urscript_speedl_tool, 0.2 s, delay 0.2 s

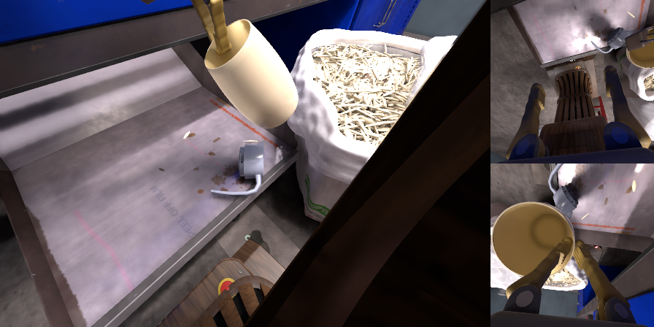R -44 132 394, 26 96 12, -53 4 85, 2. L -186 2 219, 0 100 0, 70 0 71, 100. Camera 755, 1 77 64, 100 -1 0

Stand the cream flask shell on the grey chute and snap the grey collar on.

speedl(in_tool([0.207, 0.001, 0.119, -0.20, 0.58, -0.31]), a=5) # right
rq_move(255) # right
speedl(in_tool([0.000, 0.000, 0.000, 0.00, 0.00, 0.00]), a=5) # left
rq_move(0) # left
